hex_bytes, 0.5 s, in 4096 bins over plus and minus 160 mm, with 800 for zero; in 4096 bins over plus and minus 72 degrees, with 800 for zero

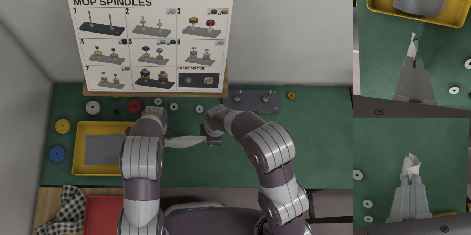R 119 1111 303, 1 100 0, -2 0 -100, 2. L -69 1114 301, 0 100 -1, 1 1 100, 2. Base. Camera 1287, 0 95 32, 100 1 0

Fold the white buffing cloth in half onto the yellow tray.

8228007FB800800800F4D8248007FC800800800F4E800800800
